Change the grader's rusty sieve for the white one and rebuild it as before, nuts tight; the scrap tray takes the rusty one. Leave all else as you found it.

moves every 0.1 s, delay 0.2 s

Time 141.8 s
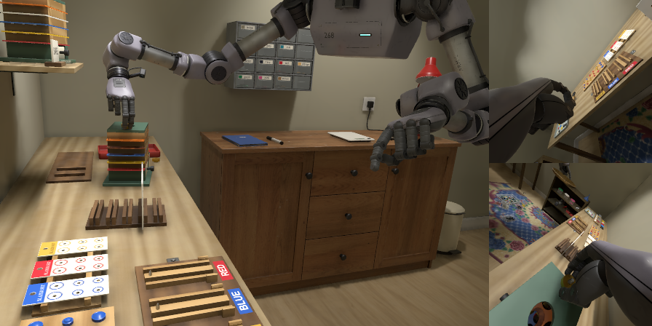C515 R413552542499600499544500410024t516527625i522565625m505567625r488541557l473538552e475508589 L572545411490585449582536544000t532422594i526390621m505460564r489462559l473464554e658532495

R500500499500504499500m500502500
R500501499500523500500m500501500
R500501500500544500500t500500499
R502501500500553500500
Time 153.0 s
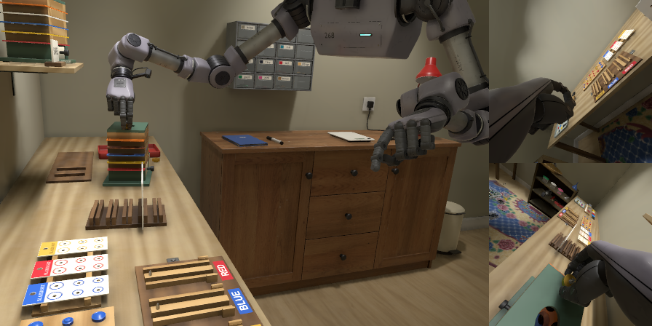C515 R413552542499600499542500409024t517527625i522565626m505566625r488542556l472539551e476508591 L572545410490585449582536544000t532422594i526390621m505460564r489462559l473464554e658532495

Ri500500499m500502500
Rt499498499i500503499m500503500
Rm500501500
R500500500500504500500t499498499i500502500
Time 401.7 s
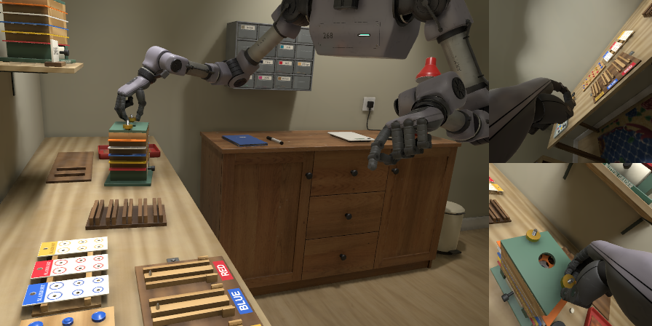C515 R408552573501600500403501474022t514527624i522564625m505563625r488541557l473539552e494518631 L572545412490585449582536544000t532422594i526390621m505460564r489462559l473464554e657532496

R498500498501555501500
R498500498501557500500t502511497i500496499m500496498
R498500498501556500500t500501500i500499500m500499500r500499500
R499499498501545500500t501500500i500501500m500501500
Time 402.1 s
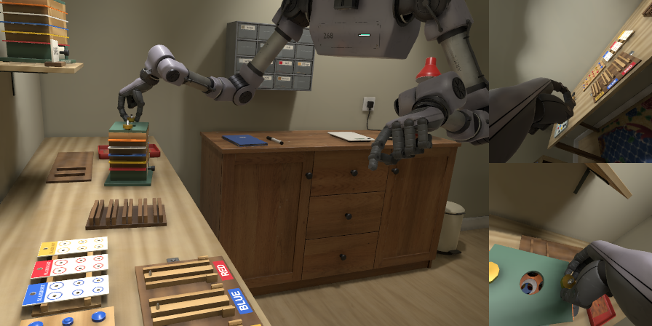C515 R407552573500600499416501554023t513526624i522564625m505563625r488542556l472539551e496528604 L572545412490585449582536544000t532422594i526390621m505460564r489462559l473464554e657532496

R500499498501523500500t501500500i500502500m500501500
hold
R500501500501501500500t500499500i500502500m500500499
Rt500497500i500503500m500502499
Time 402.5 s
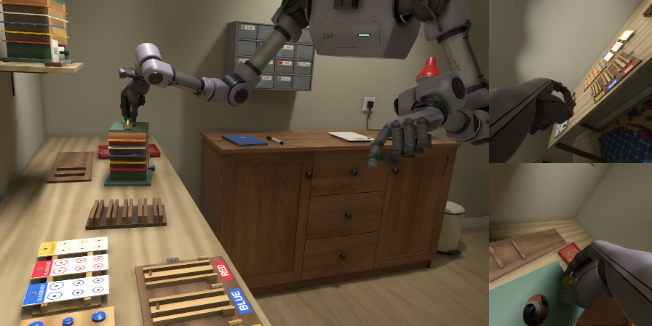C515 R407552572500600499436500577025t514526624i522565625m505566626r488541556l472539551e493526591 L572545412490585449582536544000t532422594i526390621m505460564r489462559l473464554e657532496

R500500499
R501500499500489500500
R500500500500468500500t500500499
R501501501500452500500t500501500
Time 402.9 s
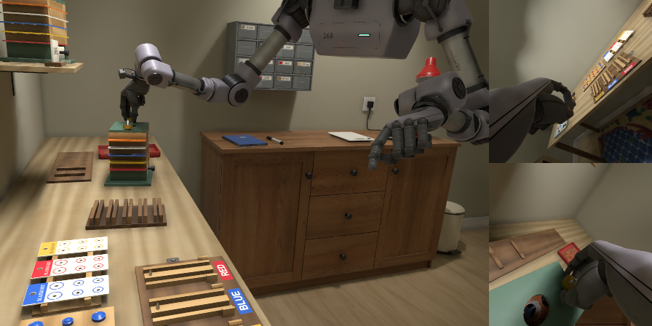C515 R407552572500600500426500567030t514523624i522568625m505568625r488541556l472539551e494527592 L572545411490585449582536544000t532422594i526390621m505460564r489462559l473464554e657532496

R501500501500446500500r500500501l500500501
R501499500500445500500i500501500m500501500r500499505l500499504
R501499500499444500500t501500500r500500507l500499505
R502499500499444500500r500499506l500499505
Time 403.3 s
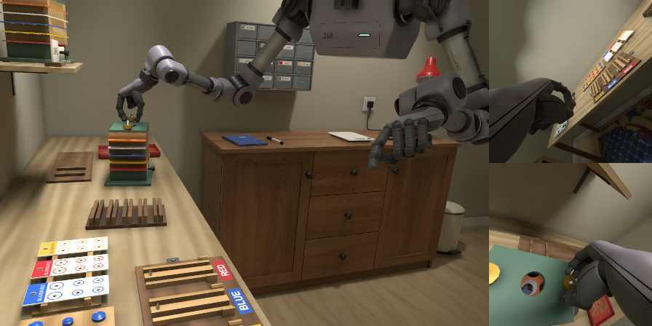C515 R408552572500600501400500494030t514524624i522568625m505569625r489540559l473539554e497526617 L572545412490586449582536544000t532422594i526390621m505460564r489462559l473464554e658532496

R501499501499444499500t501501500r500500504l500499503
R500499501499446499500l500499502
R500499502499448500500r500500502l500500502
R500499502499449500500
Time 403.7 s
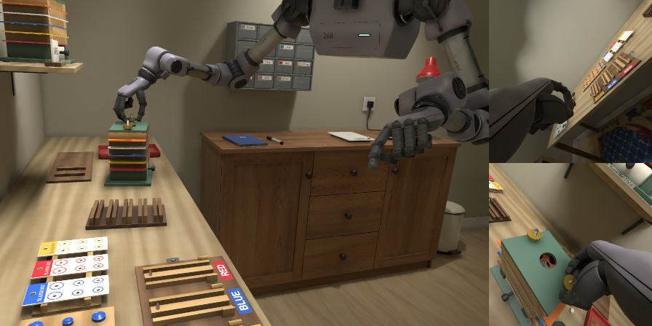C515 R408552572500600501429501430030t515524624i522569625m505569625r489540564l473538558e490510637 L572545412490586449582536544000t532422594i526390621m505460564r489462559l473464554e657532496

R499498502499448499500l500500501
R499498501499447499500t500502500i500499500m500499500r500500501
R499499500499445499500t500505500i500496500m500496500
R501499500500451499500
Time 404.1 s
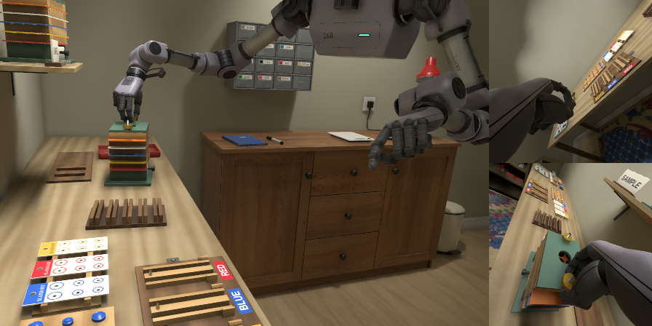C515 R408552573499600501499501400029t515525624i522569625m505569625r489540566l473538559e480505628 L572545412490585449582536544000t532422594i526390621m505460564r489462559l473464554e657532496

R502498498500469499500t500504500i500501500m500496500
Ri500498500m500499500
Rt501512497i500495499m500497499r500500498l500500498
R501500501500507499500t501519494i499491498m500493497r500500497
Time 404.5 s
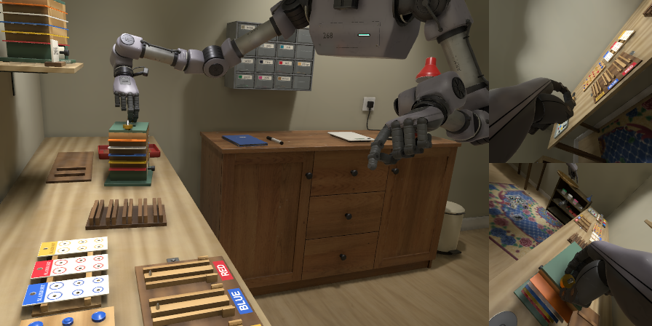C515 R408552573499600500543500410025t515527625i522567625m505566625r489540566l473538559e473503611 L572545412490585449582536544000t532422594i526390621m505460564r489462559l473464554e657532496

R500501501500526500500t501517495l500500497
R500501500501543500500t502518494i499492498m500492497r500500497
R500500499500551500500t503518494i499491497r500500497l500500498
R500500498499552500500l500500498
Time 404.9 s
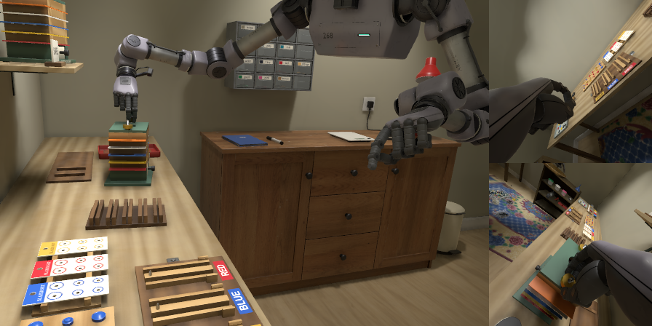C515 R408552573500600501500501400022t514530624i522567625m505565625r489540562l473538556e478505624 L572545412490586449582536544000t532422594i526390621m505460564r489462559l473464554e657532496

R500500498499552501500r500500497l500500498
R500500497499551501500
R500500497499552501500r500501497l500501498
R499500497499554501500
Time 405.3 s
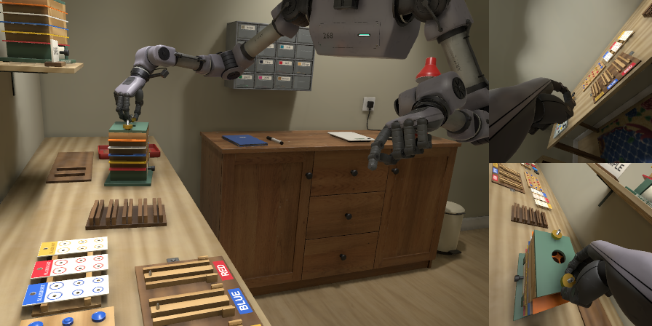C515 R408552573501600501430501428021t514529624i522566625m505565625r489540559l473538554e489508639 L572545412490586449582536544000t532422594i526390621m505460564r489462559l473464554e657532496

R498500497500555501500
R498500498500555501500t504519494r500501499l500501498
R498500498500556501500
R498500498501556500500t504517495i499494499m500495498r500501499
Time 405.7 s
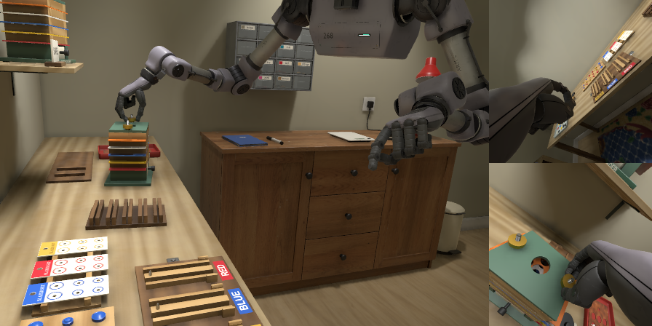C515 R408552573500600499400500491022t513528624i522565624m505564624r488541557l473539552e496523623 L572545412490585449582536544000t532422594i526390621m505460564r489462559l473464554e657532496

R497499498501556500500t502507498i500498499m500498499l500500501
R497499499501554500500t499500500i500501500m500501500r500499501l500499501
R498499498501537500500t501500500r500499501
R499499498501515500500t501500500m500501500
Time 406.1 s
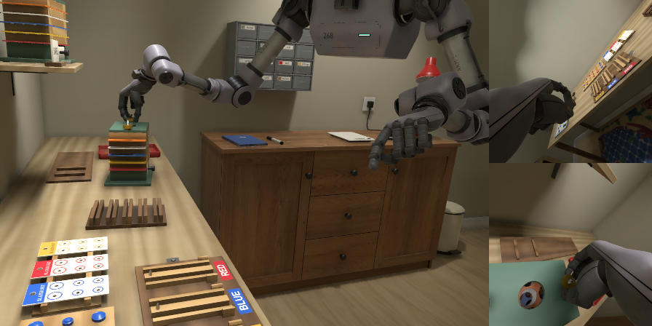C515 R407552572500600499431501572025t512526624i522565624m505565624r488541557l473539552e494527596 L572545412490585449582536544000t532422594i526390621m505460564r489462559l473464554e657532496

Rt501500500i500502500m500500499
Rt501500500m500501500
R500500499501499500500i500501500
R500500500501482500500i500499500
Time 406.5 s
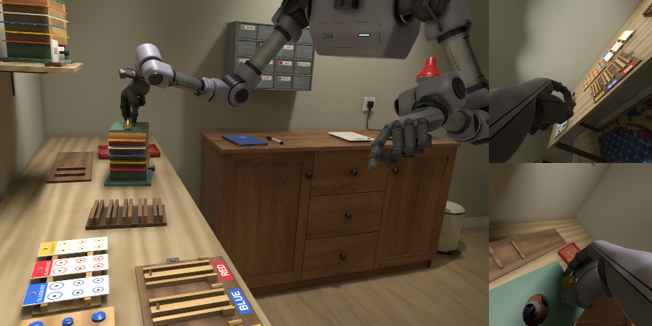C515 R407552572500600500435500576028t513525624i522567624m505567625r488541557l473538552e493526591 L572545412490585449582536544000t532422594i526390621m505460564r489462559l473464554e657532496

R500500500500460500500i500499500
R501500501500448500500
R501500500500445500500
R501499500500444500500
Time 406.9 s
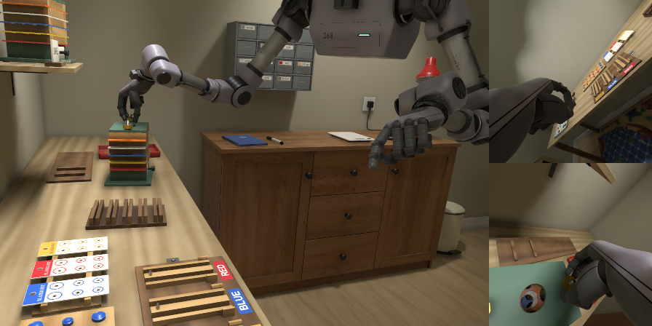C515 R407552572500600500404500527028t514525624i522566624m505568625r488541557l473538552e497528606 L572545412490586449582536544000t532422594i526390621m505460564r489462559l473464554e657532496

R502499501500444500500t499501499
R502499501499444499500
R501499500499445499500
R500499501499447499500
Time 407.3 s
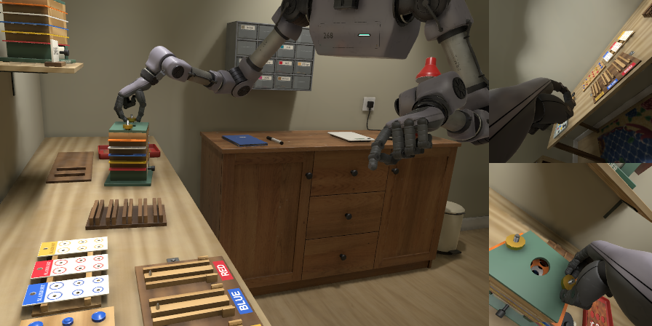C515 R408552572500600501410500456027t514525624i522566624m505568625r488541557l473538552e494517633 L572545412490586449582536544000t532422594i526390621m505460564r489462559l473464554e657532496

R500499502499449499500
R499498502499450499500
R499498502499448500500
R500499501499447500500t502502501i500502501m500497501r500499509l500499508
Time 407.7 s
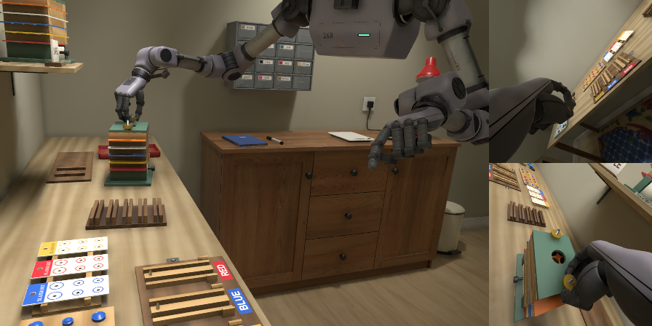C515 R408552573500600502467501405027t513525624i522567625m505568625r488541557l473538552e485506635 L572545412490585449582536544000t532422594i526390621m505460564r489462559l473464554e657532496

R500499501499446499500t502503501i500502501m500496501
R501499499500458498500m500498500l500500506
R502499499500480499500i500499500
Rt500507498i500495499m500496498r500500499l500500499
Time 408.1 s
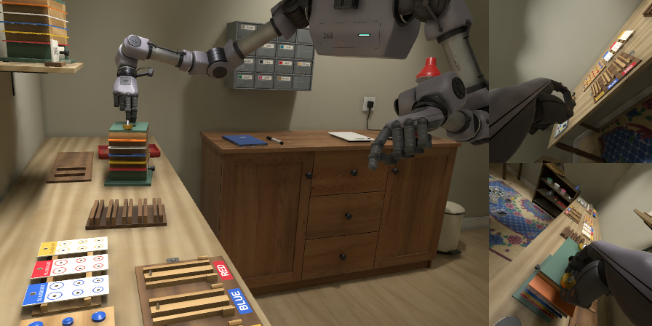C515 R408552573499600499542500409026t515526625i522569626m505565626r489540566l473538560e473504613 L571545411490585449582536544000t532422594i526390621m505460564r489462559l473464554e657532496

Rt501515496i499492498m500493497r500500497l500500497
R500500500501513499500t501513496m500491497
R500500500501534500500t501513497m500490497r500500497l500500497
R500500500500548500500m500491497r500500497l500500498
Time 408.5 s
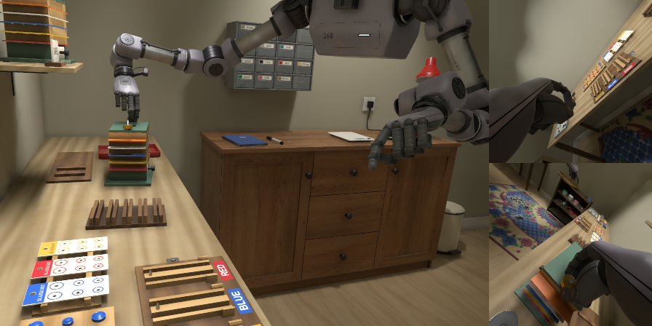C515 R408552573500600500536500407022t515528624i522565625m505565625r489540564l473538557e474504614 L572545411490585449582536544000t532422594i526390621m505460564r489462559l473464554e657532496

R500500499500552500500t501514496i500494499m500490497l500500498
R500501499499552500500t502517495i499493498m500488496r500500497l500500498
R500501498499551501500t502518494i499492498m500488495l500501498
R500500498499550501500r500501497l500501498
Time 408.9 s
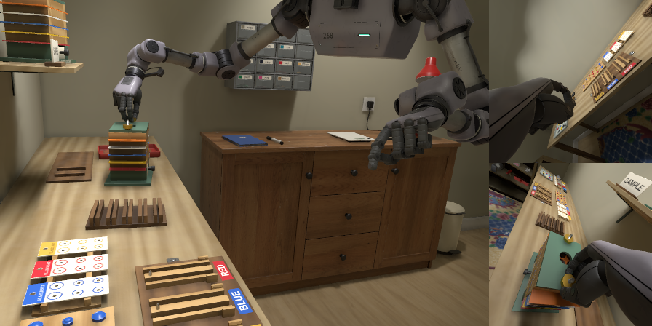C515 R408552573501600501455501411021t516529624i522565625m505565625r489540560l473538554e485506636 L572545412490586449582536544000t532422594i526390621m505460564r489462559l473464554e657532496

R499500498499553501500l500501498
R499500498500554501500t501519494i500494498m500489496r500501498l500501498
R498500498500556501500
R498500499500557501500
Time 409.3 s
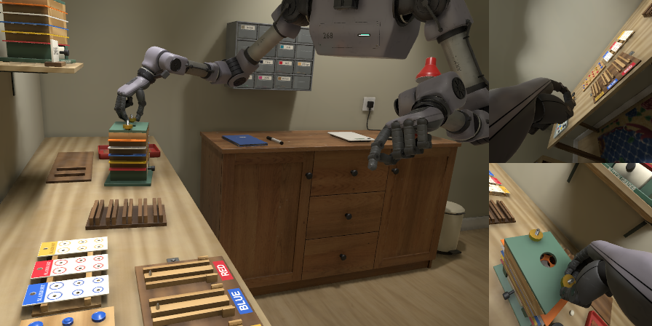C515 R408552572501600500409501459021t515528624i522564625m505565625r488541557l473539552e494516633 L572545412490585449582536544000t532422594i526390621m505460564r489462559l473464554e657532496

R498500499501557501500r500501499l500501499
R498500499501556500500t501513496i500497499m500493497
R498500500501555500500t500503500i500499500m500498500r500500501l500500501
R499500500501548500500t501500500i500501500m500501500r500499501l500499501
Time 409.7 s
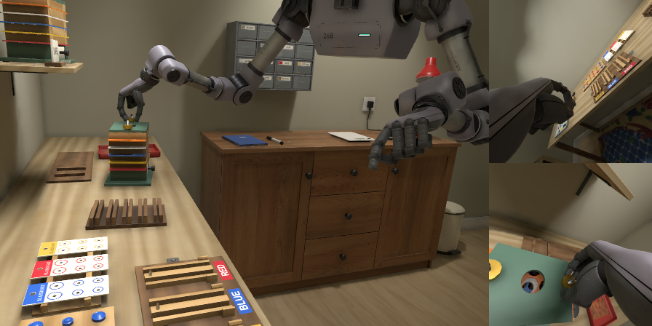C515 R408552572500600499409500541021t514528624i522564624m505564625r488542556l472540551e496528606 L572545412490585449582536544000t532422594i526390621m505460564r489462559l473464554e657532496

R500499499501528500500t501500500
R500500499t501500500i500502500m500501500
Rt500499499
R500500499501500500500t500498499i500503500m500501499
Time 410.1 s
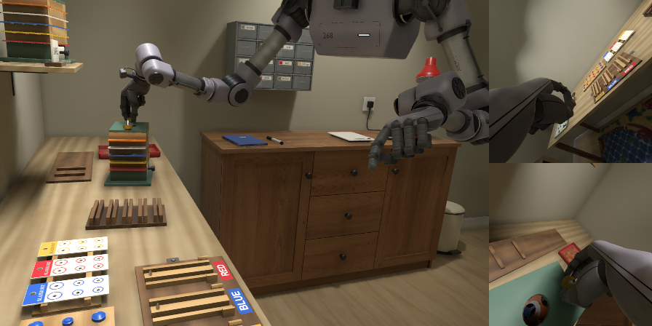C515 R407552572499600499436500576025t514526625i522565624m505567626r488541557l472539552e493526591 L572545412490585449582536544000t532422594i526390621m505460564r489462559l473464554e657532496

Ri500502500m500501499
Rt500499500i500501500m500501499
R500500500500493500500i500499500
R500500500500473500500
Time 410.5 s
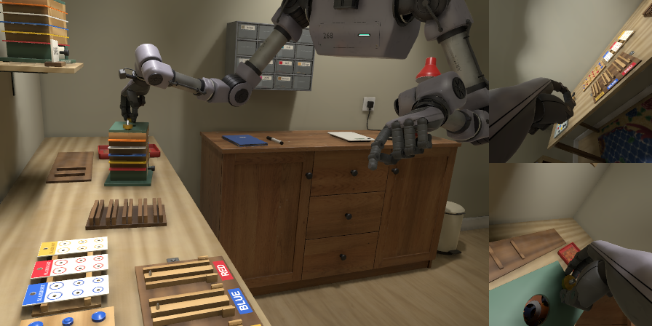C515 R407552572499600500436500576029t514524624i522567624m505568625r488541557l472539552e493526591 L572545412490585449582536544000t532422594i526390621m505460564r489462559l473464554e657532496

R501501501500454499500r500500501
R502501501500446500500i500501501m500501501r500499504l500499504
R501499500500444500500i500502501r500499506
R501499500500445500500l500499505
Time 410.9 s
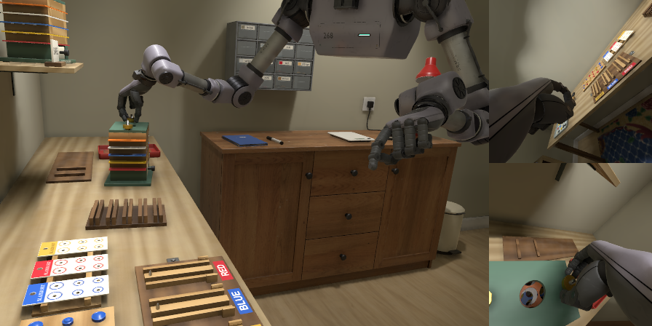C515 R407552572500600500404500528029t514524624i522567625m505569625r488541559l473539553e497528609 L572545412490586449582536544000t532422594i526390621m505460564r489462559l473464554e657532496

R501499500499444500500i500501500r500500504l500499504
R502499501499445499500i500501500
R501499501499445499500
R500499501499447499500r500500501
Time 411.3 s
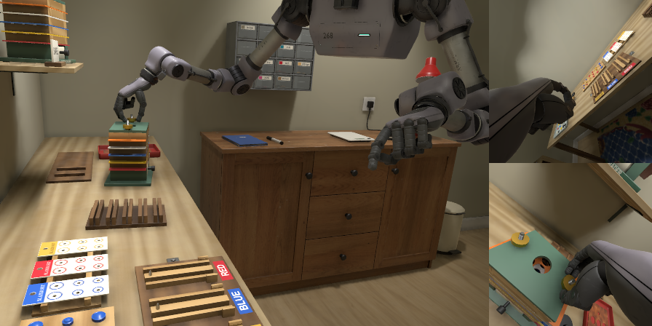C515 R408553572500600502414501449030t514524624i522569625m505569626r489540564l473537558e493515634 L572545412490586449582536544000t532422594i526390621m505460564r489462559l473464554e657532496

R500499501499449499500
R500499501499450499500r500500501l500500501
R500499502499448500500i500499500m500498500
R500499501499446500500t501504501i500495500m500495500
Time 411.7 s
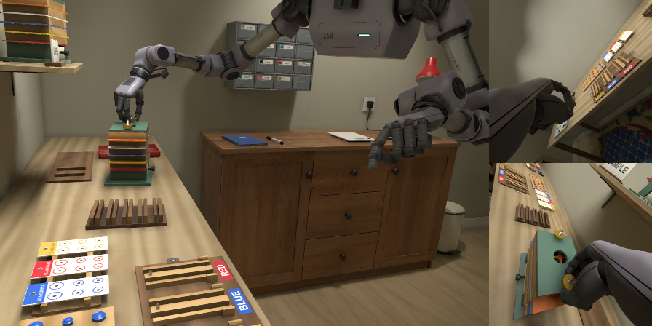C515 R408553573500600502474502403030t514524624i522569625m505569626r489540565l473537559e484506634 L572545412490585449582536544000t532422594i526390621m505460564r489462559l473464554e657532496

R500499500499448499500m500494500
R501499499500465498500t500504501i500500499m500500499
R502499499501488499500t500503499i500498499m500498499
Rt501511497i500495499m500496498r500500499l500500499
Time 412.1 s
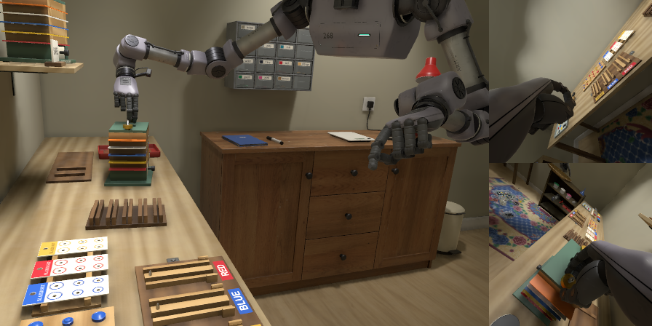C515 R408552573499600499542500409025t515525625i522566625m505565625r489540566l473537560e473503612 L571545411490585449582536544000t532422594i526390621m505460564r489462559l473464554e657532496

R501500500500504499500t502516496i499492499m500492498r500500497l500500497
R499500500500521500500t502513497i500494499m500494498
R499501500501541500500t502515496m500494498r500500497
R500501500500551500500t501516495i499493498m500494498r500500497l500500498
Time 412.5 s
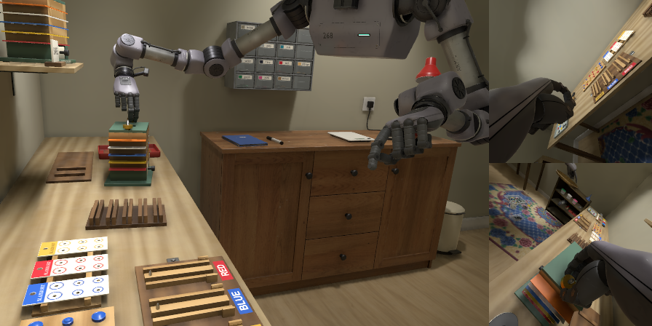C515 R408552573499600501523501403022t515527625i522565625m505564625r489540563l473537557e475505616 L572545411490585449582536544000t532422594i526390621m505460564r489462559l473464554e657532496

R500500499499553500500t502519494i499491497m500492497l500500498
R501501498499551500500i499490497m500491497r500500497l500500498
R500500498499551501500r500501497l500500498
R500500498499551501500l500501498
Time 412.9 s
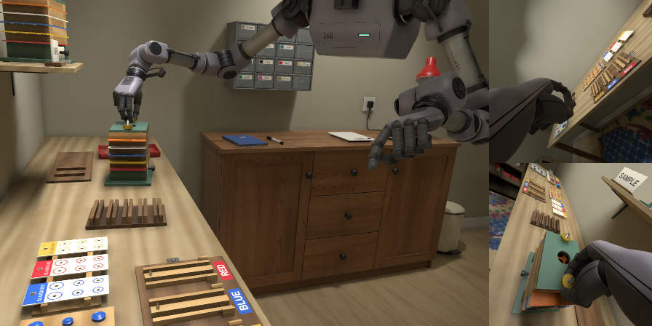C515 R408552573500600501448501414022t514528624i522565625m505564625r489540560l473537555e486506637 L572545412490586449582536544000t532422594i526390621m505460564r489462559l473464554e657532496

R499500498499553501500
R499500498500555501500t503520494r500501498l500501498
R499500498500556501500
R498500498500556500500
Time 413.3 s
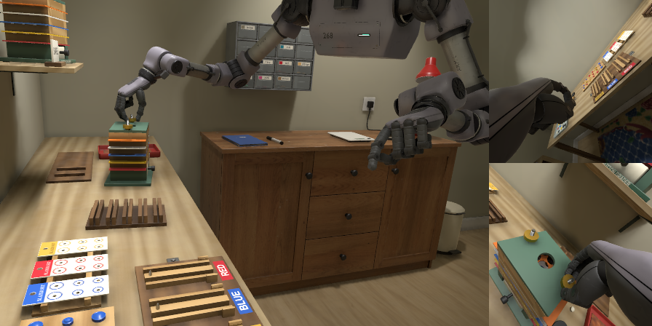C515 R408552573500600500405500467022t514527624i522564625m505563625r488541558l473538553e495518631 L572545412490585449582536544000t532422594i526390621m505460564r489462559l473464554e657532496

R498500498501555500500t504519495i499492498m500493497r500501499l500501499
R498500498501555500500t502509498i500496499m500496499
R498500499501555500500t500501500i500501500m500501500r500500501l500500501
R499500498501541500500t500500499r500499501l500499501
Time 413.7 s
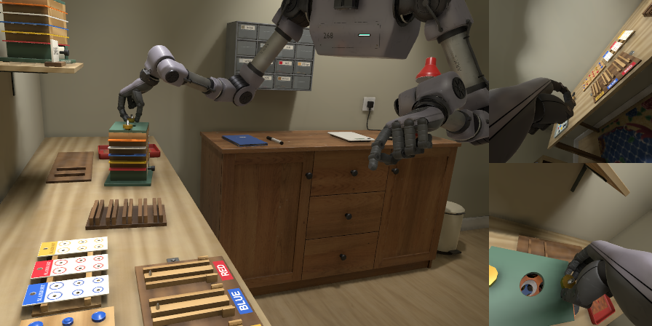C515 R408552573500600499412500548022t513527625i522564625m505563625r488543556l472539551e496528603 L572545412490585449582536544000t532422594i526390621m505460564r489462559l473464554e657532496

R499500498502519500500t501500500i500502500m500501500
hold
Rt500499500i500502500m500501500
Rt500498500i500502500m500502500
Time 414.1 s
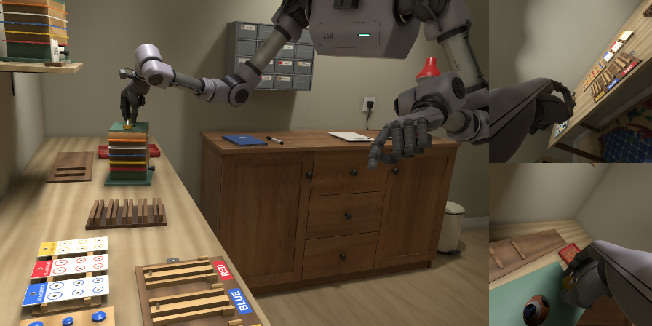C515 R407552572499600500435499576026t514525625i522565625m505566625r488542557l473538552e493526591 L572545412490585449582536544000t532422594i526390621m505460564r489462559l473464554e657532496

R501500500500486499500i500502500
R501500500500464499500
R501501501500450500500
R501500500499446500500m500501500r500500501l500500501
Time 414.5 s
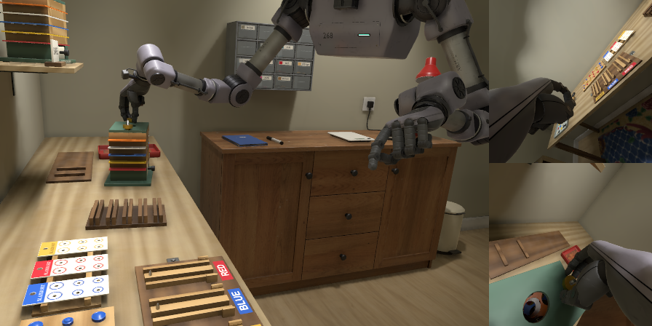C515 R407552572500600500413500550029t513523624i522568625m505568625r488542557l473538552e495528598 L572545412490586449582536544000t532422594i526390621m505460564r489462559l473464554e657532496

R501499500499444500500t501500500i500501500r500499504l500499503
R502499500499445500500r500499505l500499504
R502500500499445500500t501501500r500499505l500499504
R501499501499446500500l500500503
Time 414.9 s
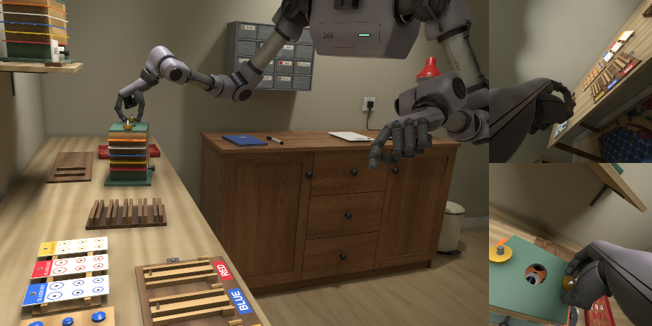C515 R408553572500600501405500470030t514523624i522568625m505569625r489541561l473537556e496522626 L572545412490586449582536544000t532422594i526390621m505460564r489462559l473464554e658532496

R500499502499446500500r500500503l500500502
R500500502499449499500r500500502
R500499501500448499500r500500502l500500501
R500499502500448499500i500501500l500500501
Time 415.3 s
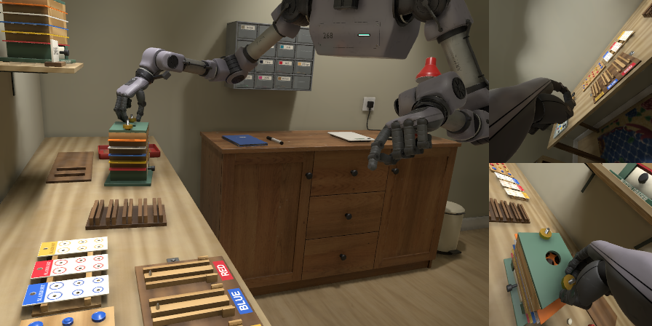C515 R408553572500600501446501416030t515524624i522569625m505569625r489540564l473537558e488507638 L572545412490585449582536544000t532422594i526390621m505460564r489462559l473464554e657532496

R500499501499448499500t500503500i500499500m500497500r500500501l500500501
R499499501499446499500t500505500i500497500m500495500l500500501
R500499499499454499500t500505500m500495500
R502499498500475499500t500501499i500501500m500499499
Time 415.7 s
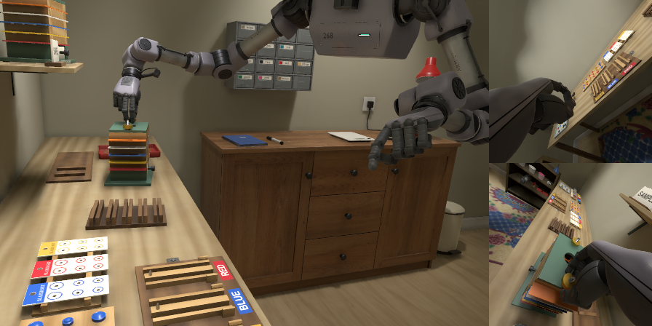C515 R408553573499600500523501403026t515527624i522568625m505567625r489540566l473537559e476505620 L572545412490585449582536544000t532422594i526390621m505460564r489462559l473464554e657532496

Rt501508498i500498500m500498499r500500499l500500499
R502500501501500499500t501516495i500495498m500495497r500500497l500500497
R500500500501510500500t502520494i499492498m500492497
R500500500501530500500r500500497l500500497
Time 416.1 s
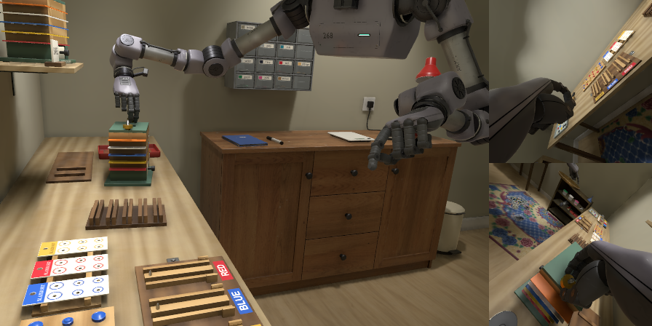C515 R408552573499600500541500409023t514528624i522566625m505565625r489541564l473537557e473503611 L572545412490585449582536544000t532422594i526390621m505460564r489462559l473464554e657532496

R500500500500546500500t502517495r500500497l500500498
R501500499499551500500t502514496i500495499m500494498l500500498
R501500498499552500500t503516496i499493499m500492498r500500497l500500498
R500500498499552500500t503518495i499492498m500492497l500501498
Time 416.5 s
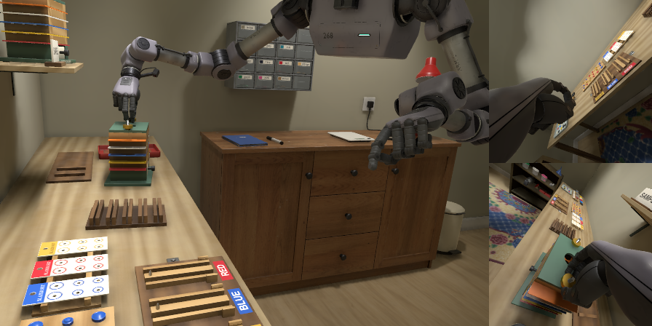C515 R408552573500600501486501401022t514529624i522566625m505565625r489541561l473537555e482506631 L572545412490586449582536544000t532422594i526390621m505460564r489462559l473464554e657532496

R500500497499550501500m500491497r500501497l500501498
R500500497499552501500t503519494m500492497l500501498
R499500497499554501500r500501498
R498501498500555501500
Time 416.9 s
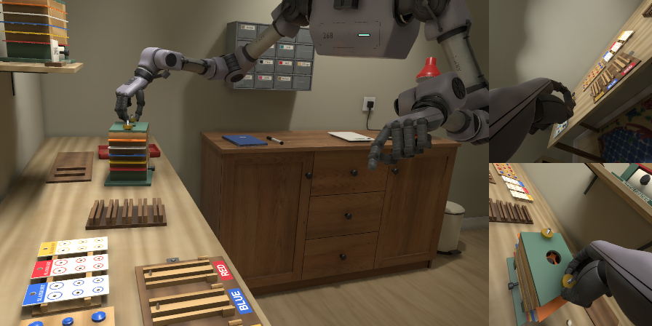C515 R408552573501600500421501438022t513529624i522565625m505565625r488541557l473538552e491512637 L572545412490586449582536544000t532422594i526390621m505460564r489462559l473464554e657532496

R498500498500556501500t505520494r500501499l500501499
R498500498500557501500
R498500498501557500500t504515496i500495499m500494498
R497500498501555500500t501505499i500498500m500498500
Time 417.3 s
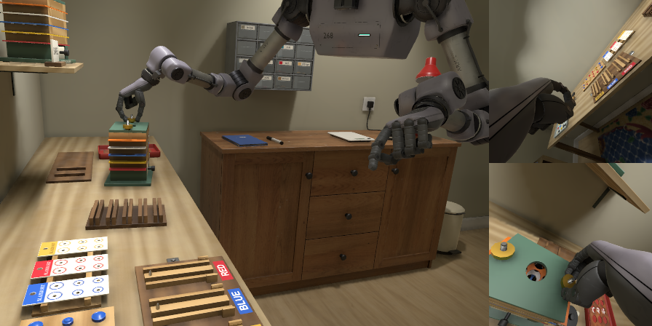C515 R408553573500600499401500517022t514528624i522565625m505564625r488542556l472539551e497527615 L572545412490585449582536544000t532422594i526390621m505460564r489462559l473464554e657532496

R498500498501552500500t499500500i500501500m500501500r500499500l500499501
R499499498501532500500t500500499
Rt501500500i500502500m500501500
R500500500501502500500t501500500
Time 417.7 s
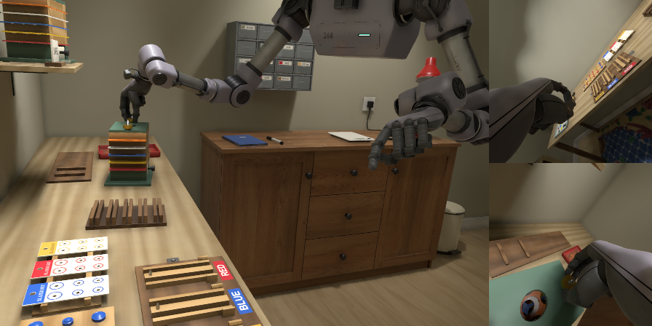C515 R407552572499600499435500576026t512526624i522566625m505567625r488542556l473539552e494526592 L572545411490585449582536544000t532422594i526390621m505460564r489462559l473464554e657532496

Rt501499500i500502500m500501499
R500500499501497500500i500501500
R500501500500478499500i500499500
R500501500500457499500i500499500
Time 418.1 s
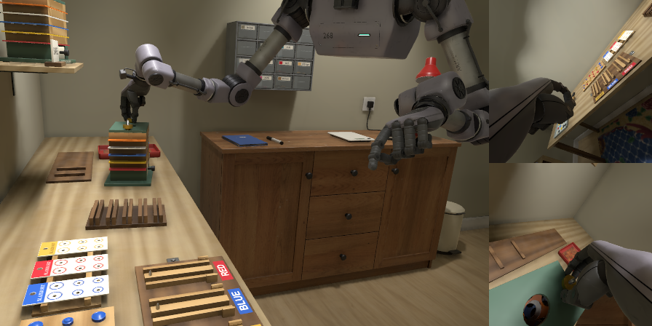C515 R407552572499600500434499575028t513525624i522568625m505568625r488542556l473539552e494526591 L572545412490585449582536544000t532422594i526390621m505460564r489462559l473464554e657532496

R501500501500447500500
R502499500500444501500t500499500r500500502l500500501
R501499500500443500500
R501500501500444500500
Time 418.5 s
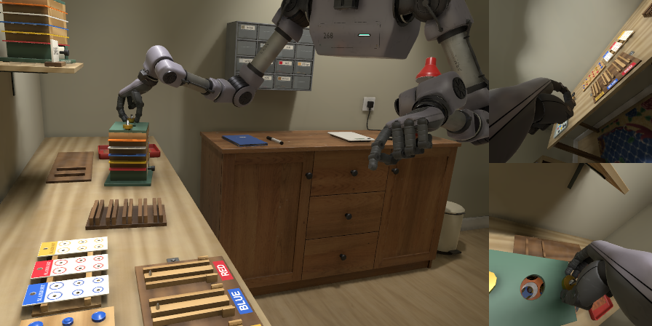C515 R408553572500600501400500503029t513524624i522567625m505568624r488541557l473539552e497527614 L572545412490586449582536544000t532422594i526390621m505460564r489462559l473464554e658532496

R501499501499444500500
R502499501499445499500r500499501l500500501
R501499501499447499500
R500500502499449499500i500501500r500500501
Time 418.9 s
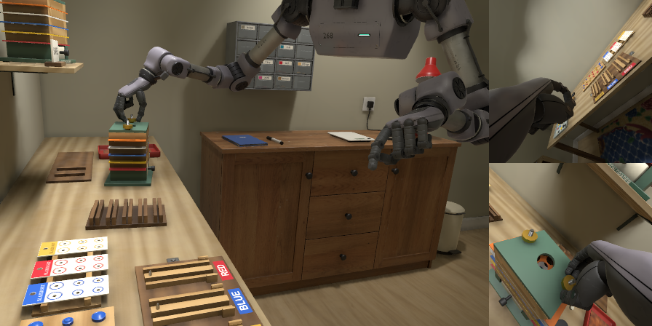C515 R408553572500600501424501435029t513524624i522567625m505568624r488541558l473539553e491512637 L572545412490586449582536544000t532422594i526390621m505460564r489462559l473464554e657532496

R499500502499450499500t501500500m500501500r500500503l500499503
R499499502499448499500t502500500i500502501m500501501r500499507l500499506
R500499501499447500500t502504501i500497501m500497501
R500499500500446500500t501505500
